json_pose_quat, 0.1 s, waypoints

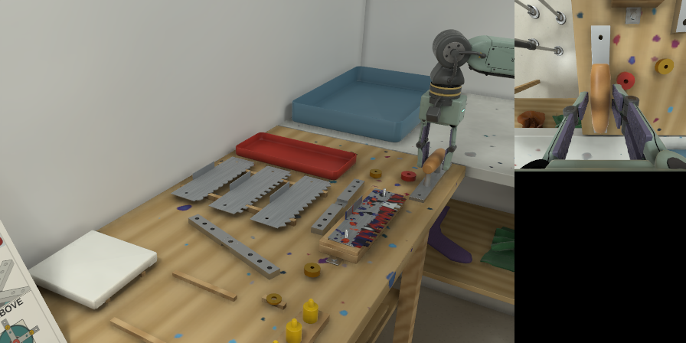R 578 -167 876, 0 0 -100, 97 23 -1, 39. Base. Camera 67 890 1366, 65 -63 -43, -70 -71 0
{"arm": {"position": [0.578, -0.167, 0.876], "rotation": [0.001, -0.622, -0.783, 0.003], "gripper": 0.039}, "base": [0.000, 0.000, 0.000]}

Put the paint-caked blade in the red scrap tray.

{"arm": {"position": [0.578, -0.167, 0.887], "rotation": [0.000, -0.623, -0.782, 0.003], "gripper": 0.038}}
